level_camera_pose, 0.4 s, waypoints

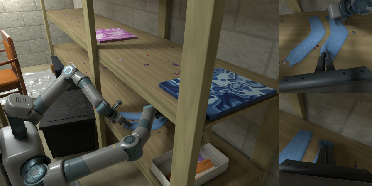R 191 859 1279, 49 58 65, 80 0 -60, 6. L -72 859 1165, 53 74 42, 62 0 -78, 7. Base. Camera 878, 0 47 88, 100 0 0
R548715570549558565580500440006 L482715541553574542562500422007 B500500500

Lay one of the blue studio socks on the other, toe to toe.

R548716569549559564580500440007 L482716541552574542562500422005
